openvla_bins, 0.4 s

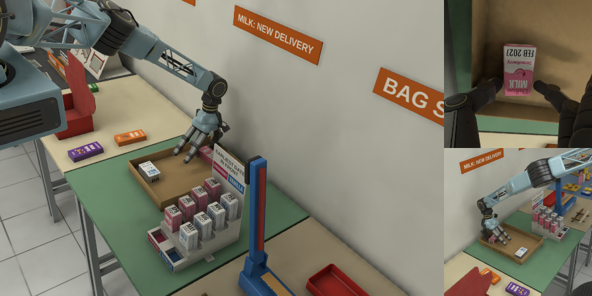R -68 5 1551, -13 84 53, -70 30 -64, 55, tips 0 -40 176, 30 122 159, 0 38 178, -30 125 157. Camera 925, 8 -82 -57

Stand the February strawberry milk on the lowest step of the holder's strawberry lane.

128 128 128 128 128 128 84 128 131 128 128 128 128 128 125 128 128 128 128
